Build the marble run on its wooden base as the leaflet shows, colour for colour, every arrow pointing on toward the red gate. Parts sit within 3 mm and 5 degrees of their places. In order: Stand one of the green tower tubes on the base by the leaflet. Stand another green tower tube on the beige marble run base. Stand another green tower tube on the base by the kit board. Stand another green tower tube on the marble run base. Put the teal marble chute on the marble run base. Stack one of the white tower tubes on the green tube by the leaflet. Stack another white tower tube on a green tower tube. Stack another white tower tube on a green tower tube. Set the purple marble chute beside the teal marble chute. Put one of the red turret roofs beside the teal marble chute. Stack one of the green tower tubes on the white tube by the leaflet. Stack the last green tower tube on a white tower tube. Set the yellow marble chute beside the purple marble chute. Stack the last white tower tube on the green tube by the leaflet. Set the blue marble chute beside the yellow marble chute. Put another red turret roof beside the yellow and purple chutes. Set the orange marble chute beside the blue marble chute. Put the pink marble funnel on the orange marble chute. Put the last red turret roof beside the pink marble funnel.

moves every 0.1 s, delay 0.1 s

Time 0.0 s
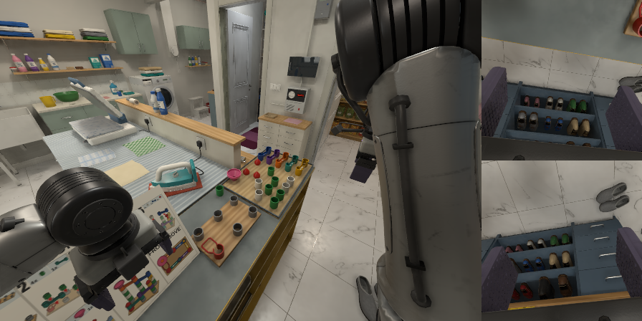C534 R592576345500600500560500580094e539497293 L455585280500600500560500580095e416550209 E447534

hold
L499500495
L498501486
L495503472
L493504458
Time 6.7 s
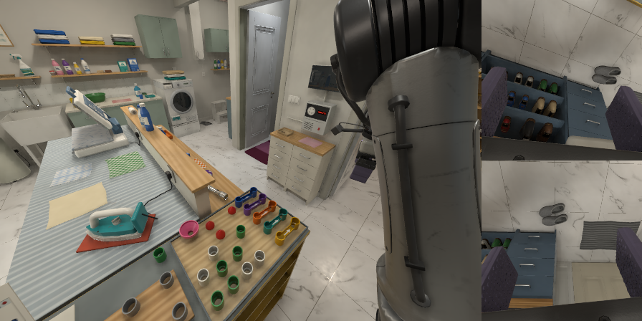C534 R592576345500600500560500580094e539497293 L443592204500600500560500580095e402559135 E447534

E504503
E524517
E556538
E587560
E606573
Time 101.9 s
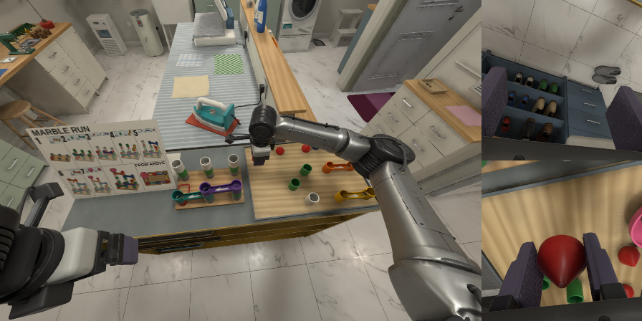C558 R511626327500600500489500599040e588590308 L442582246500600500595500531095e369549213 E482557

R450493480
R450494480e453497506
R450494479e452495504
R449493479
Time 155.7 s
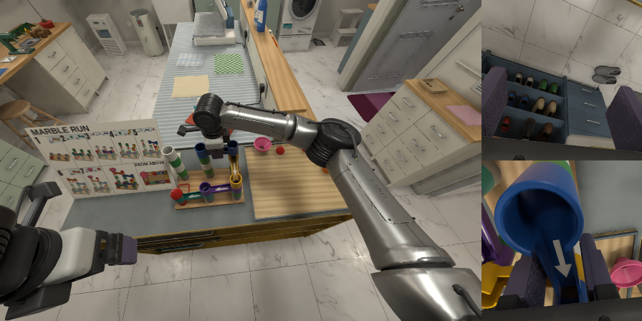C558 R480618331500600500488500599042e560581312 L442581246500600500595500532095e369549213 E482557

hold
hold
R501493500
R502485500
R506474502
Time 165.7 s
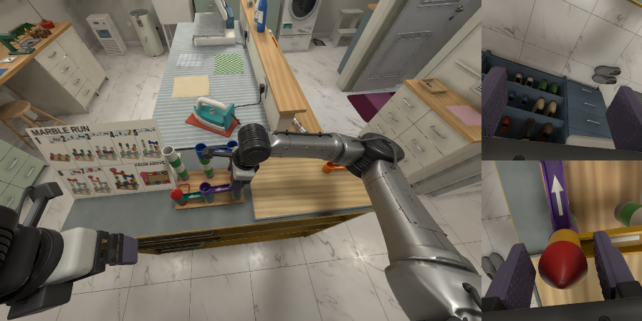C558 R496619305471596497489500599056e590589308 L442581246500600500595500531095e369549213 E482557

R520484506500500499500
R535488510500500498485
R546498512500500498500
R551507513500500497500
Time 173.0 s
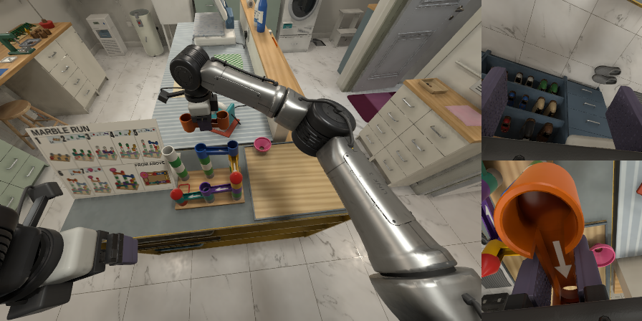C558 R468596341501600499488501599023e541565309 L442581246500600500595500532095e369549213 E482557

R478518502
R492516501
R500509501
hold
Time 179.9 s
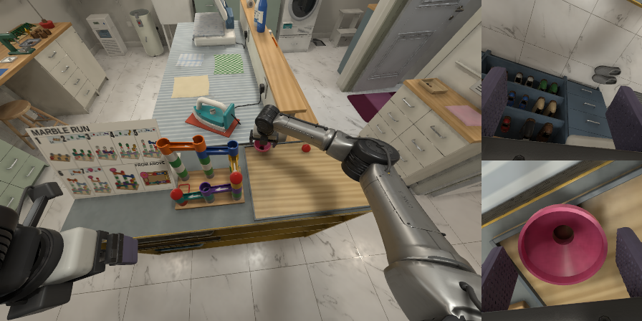C558 R527650366502598518599500485094e588595307 L442581246500600500595500531095e369549213 E482557

R500513500
R501507500
hold
hold
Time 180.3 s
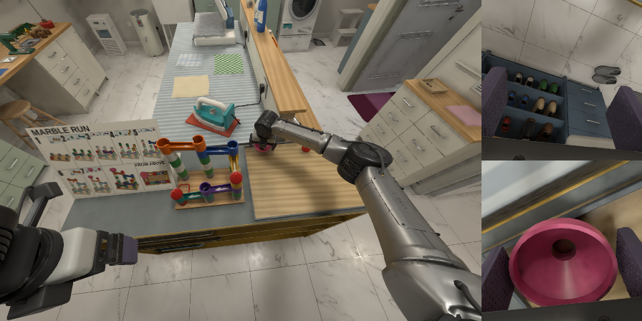C558 R527654366502598517599500485094e588596306 L442581246500600500595500531095e369549213 E482557

hold
R500500500500500500460
R500500500500500500460
R500500500500500500490
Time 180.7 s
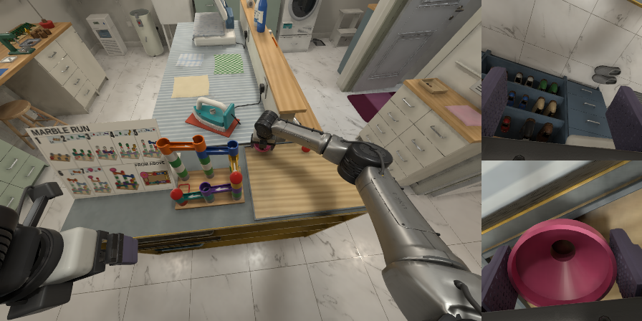C558 R527654366502598518599500485082e588596306 L442581246500600500595500531095e369549213 E482557

R500500500500500500490
R500500500500500500490
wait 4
R500492500
R500482500e503488503
R500467501
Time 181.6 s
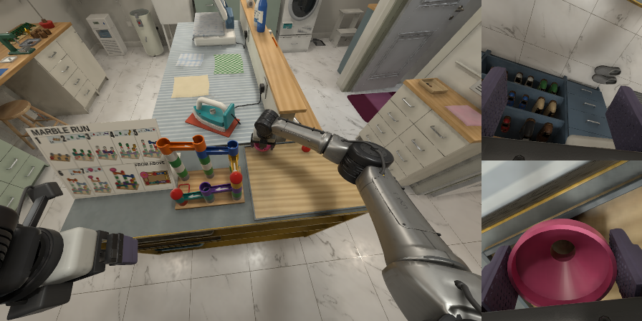C558 R527651366502598518599500485082e588594307 L442581246500600500595500531095e369549213 E482557

R499455500
R495449497
R491449495
R486451491
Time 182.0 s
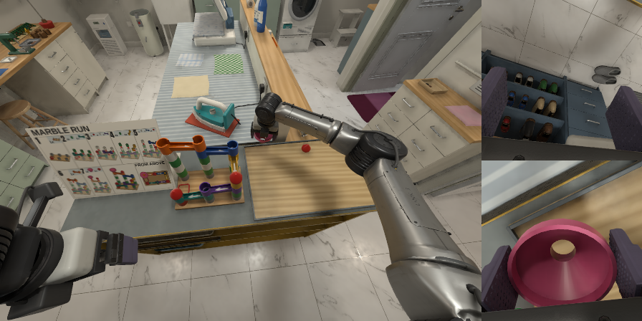C558 R525630365502598518599500485082e590585309 L442581246500600500595500531095e369549213 E482557

R481454487e491478506
R474458483e487477506
R469462480e482481506
R465469477
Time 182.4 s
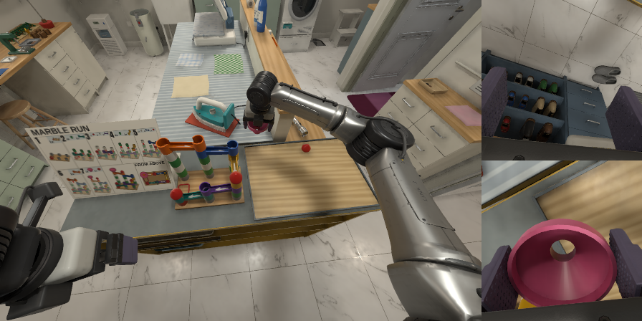C558 R514611358502598518599500485082e584576311 L442581246500600500595500532095e369549213 E482557

R462473475
R460476474
R460478474
R460478474e468485503
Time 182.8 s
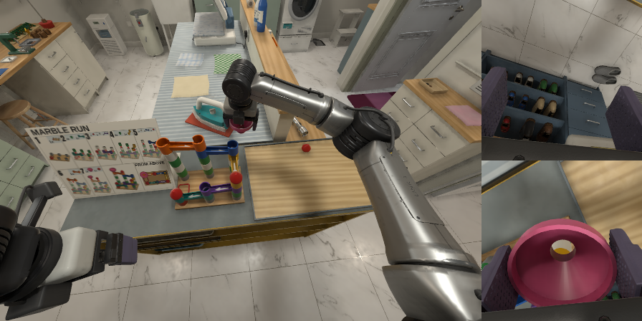C558 R497600347503598518599500485082e572572313 L442581246500600500595500531095e369549213 E482557

R459478473e469475500
R460478473e466475499
R460478474e464476497
R459478474500500500500e464473494
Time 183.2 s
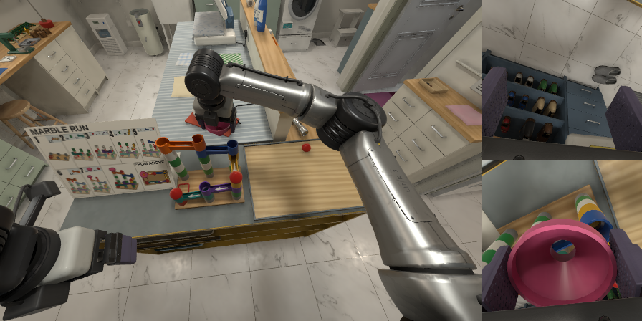C558 R480591335503598518599500485082e557562312 L443581246500600500595500531095e369549213 E482557

R460479474e463478492
R460480473e464476489
R460485473e465476487
R467497478
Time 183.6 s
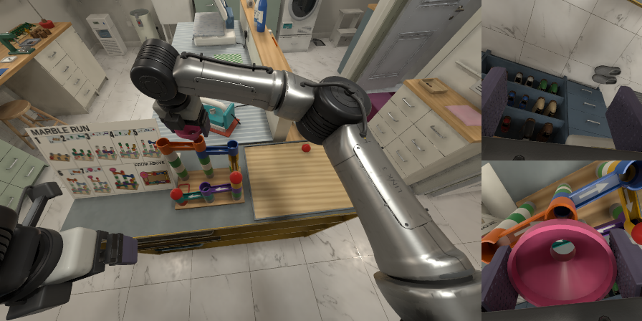C558 R462582323503598518599500485082e541551307 L442581246500600500595500531095e369549213 E482557

R475508483
R486514491
R494513496
R499508500
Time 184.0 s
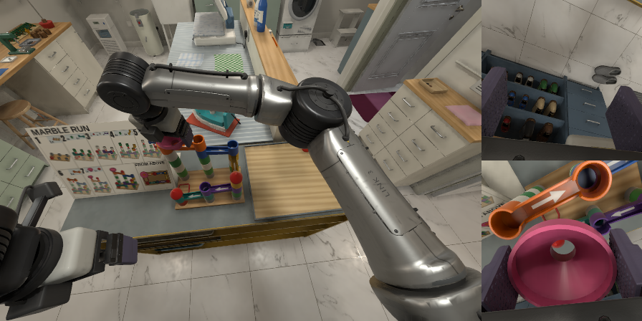C558 R455587318503598518599500485082e535553306 L442581246500600500595500531095e369549213 E482557

hold
hold
hold
R494500503
R487501508
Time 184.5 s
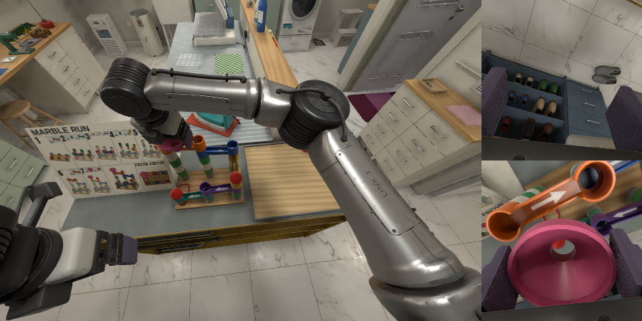C558 R455587319503598518599500485082e534553305 L442581246500600500595500531095e369549213 E482557

R478502513
R472502516
R473502515
R478502512
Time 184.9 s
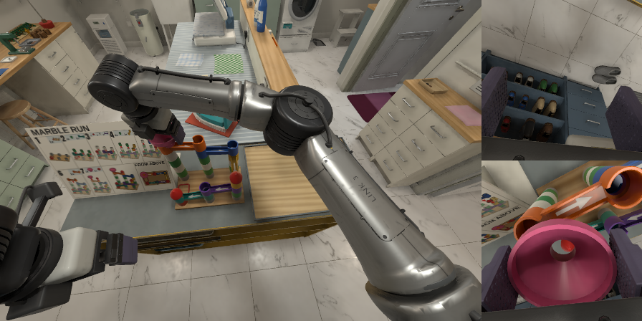C558 R445588324503598517599500485082e521554300 L442581246500600500595500531095e369549213 E482557

R487505507
R494508503
R498509501
R500508500
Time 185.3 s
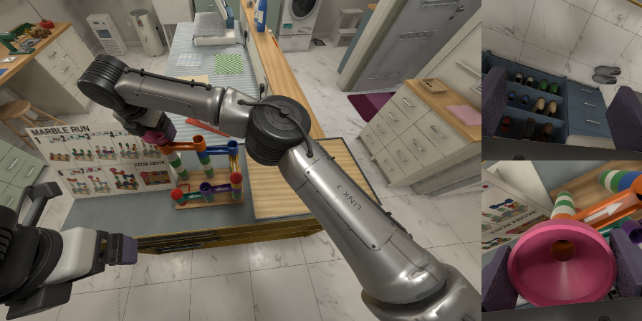C558 R440591327503598518599500485082e517556297 L442581246500600500595500531095e369549213 E482557

R500508500
R500507500
R500504500
hold
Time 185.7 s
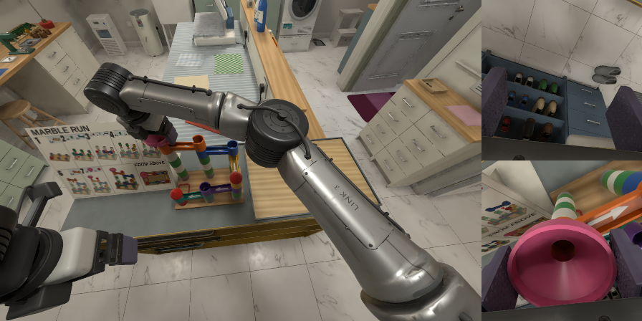C558 R440594327503598518599500485082e517557298 L442581246500600500595500531095e369549213 E482557

R500502500
hold
hold
R500500500
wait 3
R500500500500500500512
hold
hold
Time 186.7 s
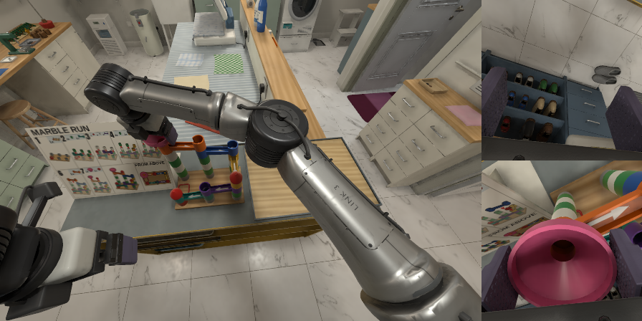C558 R440594327503598518599500485086e517557298 L442581246500600500595500532095e369549213 E482557

hold
hold
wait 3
R500493500
R500483500
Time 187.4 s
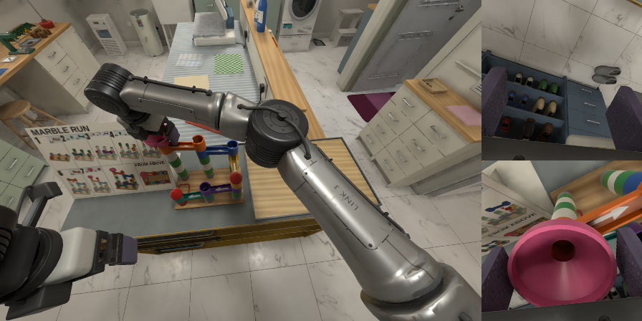C558 R440594327503598518599500485094e517557298 L442581246500600500595500531095e369549213 E482557

R500469500
R503460501500500500462
R512466503500501500500
R522482505
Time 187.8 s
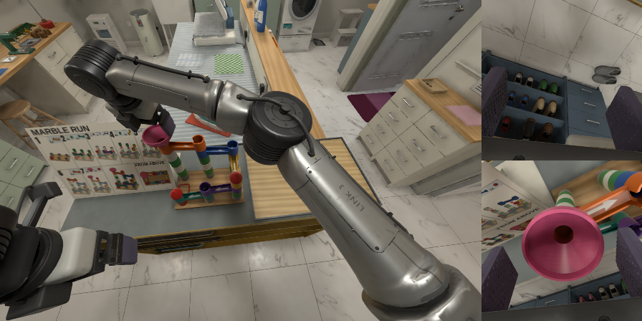C558 R441580327502598518599500485094e518549297 L442581246500600500595500531095e369549213 E482557

R535501509499502500500e538499520
R544515511498502501500
R549521512498502501500
R549523511498502500500
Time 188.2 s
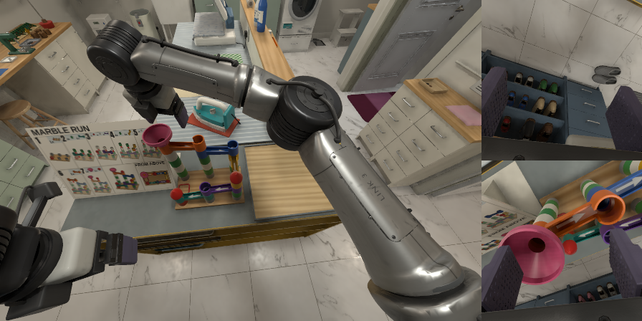C558 R457581331502599517598501482074e537552306 L442581246500600500595500531095e369549213 E482557

R549523511498503500500
R549523512497503500500
R549522512497503500500e548513508
R549522512498503501500e549512505
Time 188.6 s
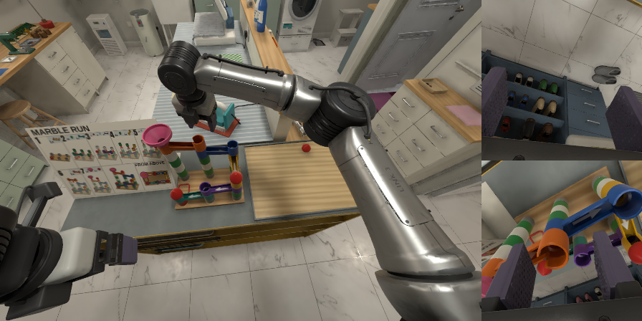C558 R478591336502599513598501478056e558559312 L442581246500600500595500531095e369549213 E482557

R549522511498503501500e548512502
R549522511498503500500
R548521512498503500500
R548521512497503500500
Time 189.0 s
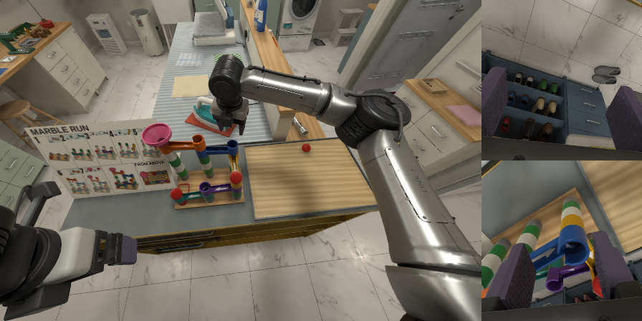C558 R500600342502599511597501474056e579564312 L442581246500600500595500532095e369549213 E482557

R548521512497503501500
R548522512498503501500
R549522511498503500500
R549521511498503500500e537507487
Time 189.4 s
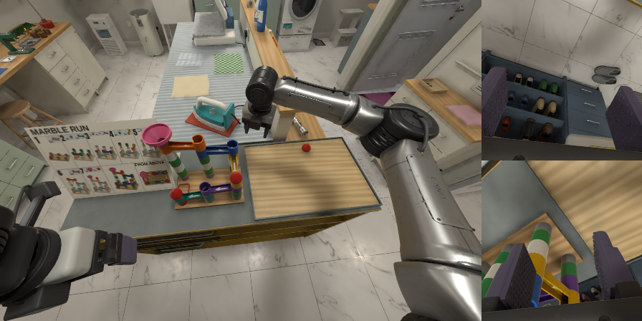C558 R521609347501600507595501469056e596571308 L442581246500600500595500531095e369549213 E482557

R548521512498503500500e533506487
R548521512498503500500e531507486
R549523511498503500500e530508485
R548521511498502501500
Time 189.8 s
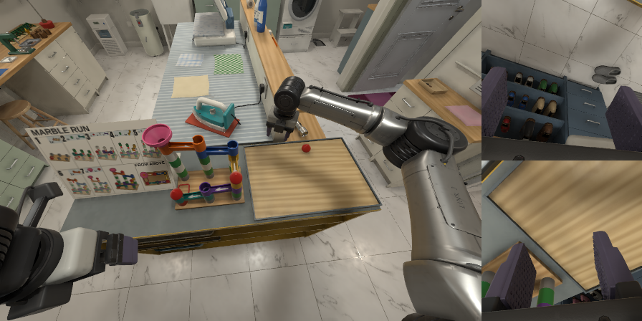C558 R542619352501600504594501465056e610574302 L442581246500600500595500531095e369549213 E482557

R548522512498502500500
R548521512499503500500
R549521511499503500500
R547522511499502500500
